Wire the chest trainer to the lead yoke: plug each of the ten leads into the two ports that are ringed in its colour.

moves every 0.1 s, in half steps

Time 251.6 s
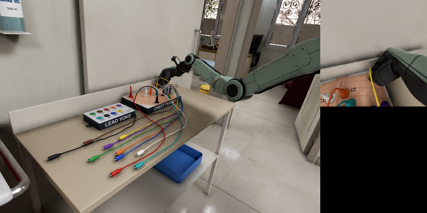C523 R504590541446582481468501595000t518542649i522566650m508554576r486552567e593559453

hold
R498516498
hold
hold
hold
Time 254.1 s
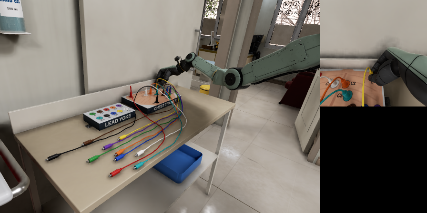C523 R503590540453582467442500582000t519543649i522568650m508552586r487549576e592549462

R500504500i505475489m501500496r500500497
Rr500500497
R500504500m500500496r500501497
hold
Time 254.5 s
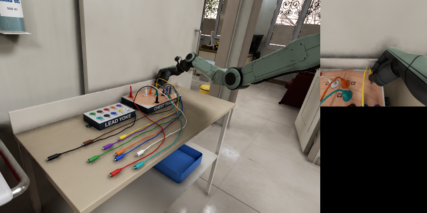C523 R503590540453582467442500581000t519543648i522568650m508552581r487549572e592549462

Rm500500496r500501497
Rt504529488i506471487m500500496r500501497
R500512500t505535484i507466482
R500518500t505536484i507465482m500501498r500501498
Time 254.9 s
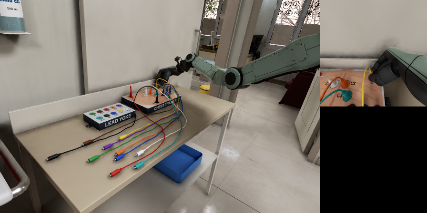C523 R503590541453582467442500581000t519544648i522568650m508553577r486551569e592549462

R500520498r500501499
R500524498m500501499
hold
hold
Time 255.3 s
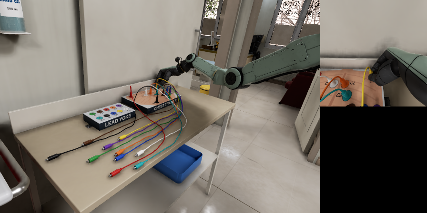C523 R504590541453582467442499582000t520544648i522568650m508554576r486551568e592549462

hold
R497524497
R494524499
R495526497
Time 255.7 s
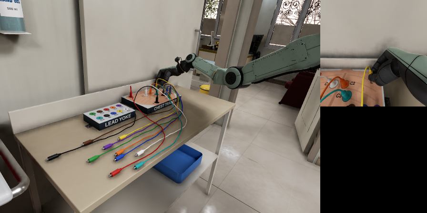C523 R503590541453582467442499582000t520543648i522567650m508554576r486551568e592549462

R495526495
R497528493
R499528496
R500528498
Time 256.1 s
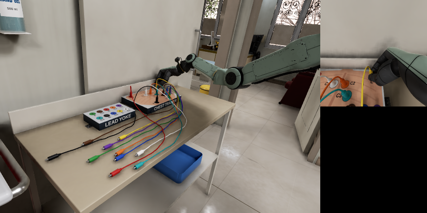C523 R503591541452582467442499582000t520544648i522568650m508554576r486551568e592549462

R502528500
hold
R500526500
R498526498
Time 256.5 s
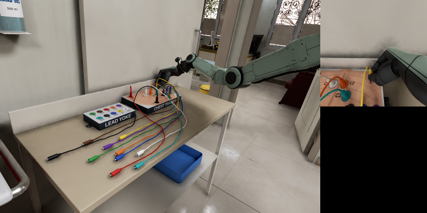C523 R504591541452582467442499582000t521544648i522568650m508554576r486551568e592548463

R497526495
hold
R497526495
hold
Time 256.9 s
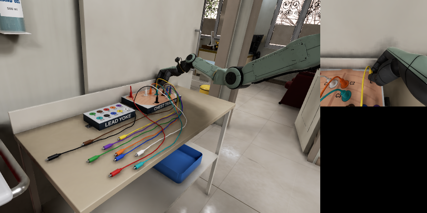C523 R503591541452582467442499582000t521544648i522568650m508554576r486551568e592549462

hold
R497528495t504541479i508460477
R495530495t504542478i508459476
R494530492
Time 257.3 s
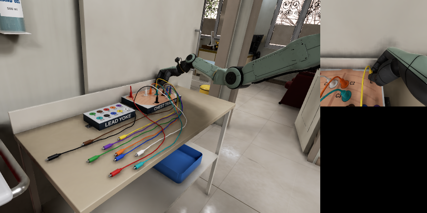C523 R503591541452582467442499582000t521544648i522568650m508554576r486551568e592549462

R494532492
R495532493
R499534494
R501534496
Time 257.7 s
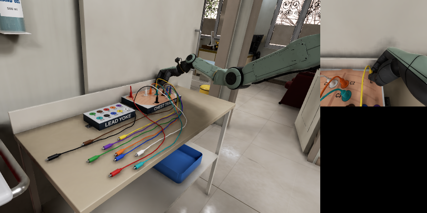C523 R504592541452582468442499582000t521545648i522568650m508554576r486551568e592549462

hold
R500526498
hold
R497526495
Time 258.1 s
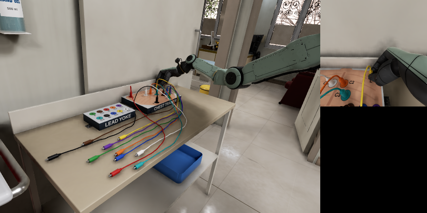C523 R504592541452582467442499582000t521545648i522568650m508554576r486551568e592549462

R495526493
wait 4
R495528493
R494528492
hold
R495530493
hold
hold
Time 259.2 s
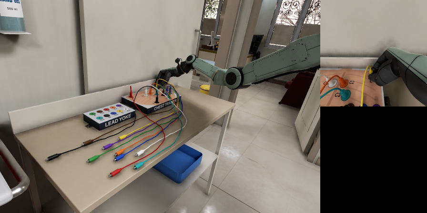C523 R504592541452582468442499582000t521545648i522568650m508554576r486551568e592549462

R495516493t502522492i504477491
R495504493t501500500i500499500
R494502492t500499500i498500500
R494500492
